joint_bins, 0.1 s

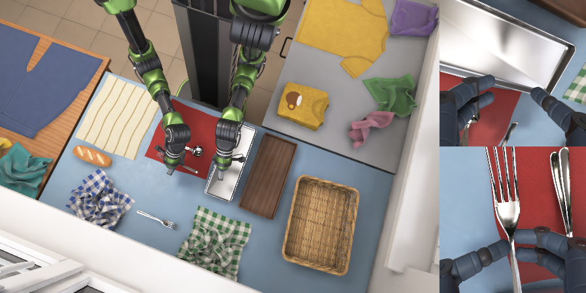R joints -45 5 99 -31 -77 -130, 443 65 51, 1 0 -100, -100 8 -1, 3, tips 0 -11 128, 12 9 130, -12 9 130. L joints 3 -24 132 -8 -61 -167, 404 253 102, 16 0 -99, 95 26 15, 45, tips 0 31 146, 12 -30 147, -12 -30 147. Torso joints 626. Base. Camera 583 305 1268, -22 -8 -97, -36 93 1

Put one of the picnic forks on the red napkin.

125 123 133 128 128 128 1 128 128 128 128 128 128 128 128 128 128 133 125 129 121 127 91 128 128 128 128 128 128 128 128 128 128 128 128 128
